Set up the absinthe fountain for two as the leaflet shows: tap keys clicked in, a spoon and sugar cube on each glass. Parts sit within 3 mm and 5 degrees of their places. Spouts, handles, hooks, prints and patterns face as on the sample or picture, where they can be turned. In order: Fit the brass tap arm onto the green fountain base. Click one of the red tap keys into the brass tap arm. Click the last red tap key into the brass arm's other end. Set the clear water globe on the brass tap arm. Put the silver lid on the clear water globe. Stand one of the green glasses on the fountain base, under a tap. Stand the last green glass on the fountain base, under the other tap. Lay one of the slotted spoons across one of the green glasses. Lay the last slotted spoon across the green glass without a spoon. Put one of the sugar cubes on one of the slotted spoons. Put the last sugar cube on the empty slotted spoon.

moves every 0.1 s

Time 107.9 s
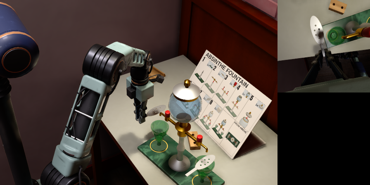C540 R498775535502600502561501421010e474662461

R500498496
R499496490500499500500
R501495479
R504497471499498500500
R507502468499498501500
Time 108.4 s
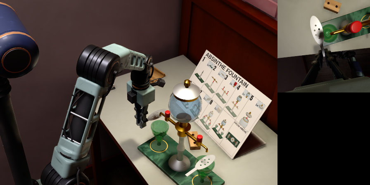C540 R499774526502600502563501423010e472659455

R508507470499498501500
R507507477499499501500
R505505485
R503503493499499500500
R501501497
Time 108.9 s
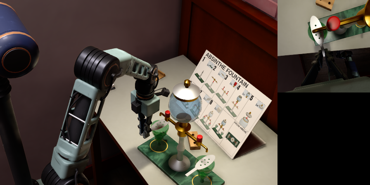C540 R502777517500600501565500424010e471657451

hold
hold
hold
R500502500
R500503500
R500504501
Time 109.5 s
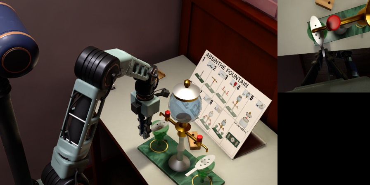C540 R502777517500600501565500424010e472657451

R500504501
R500503500
R500502499
hold
R500501500500500500511
